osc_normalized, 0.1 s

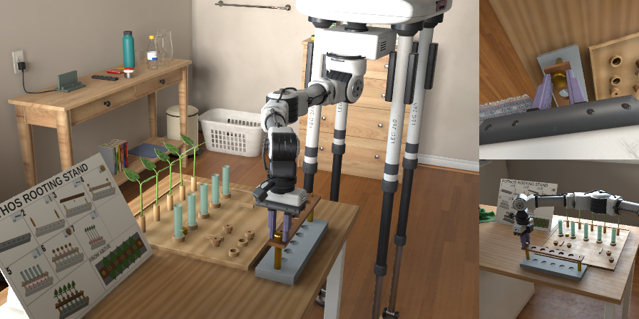R 919 130 121, 1 0 -100, 10 -100 0, 24. Base. Camera 2021 689 775, -80 -49 -35, -53 85 2

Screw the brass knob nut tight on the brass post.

[0.000, 0.000, 0.000, -0.002, 0.000, -0.134, 1.00, 0.000, 0.000, 0.000]
